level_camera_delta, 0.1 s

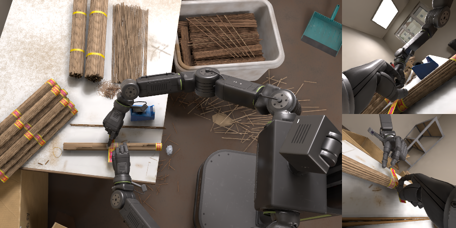R -88 1443 424, -15 95 -28, -46 -32 -83, 0, tips 27 66 79, 24 92 102, 5 34 54, -8 31 50, -19 31 46. L -41 1405 356, -7 65 76, 6 76 -64, 16, tips 13 -20 104, 13 -59 105, 5 -37 62, -8 -34 55, -18 -33 50. Camera 2024, 9 94 33, 100 -10 0

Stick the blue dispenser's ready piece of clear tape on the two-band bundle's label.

R501502500501500500500t500500500i501496501m500499500r500500500l500500500 L506499506482502499511t500508500i500492500m500500500r500500499l500500499
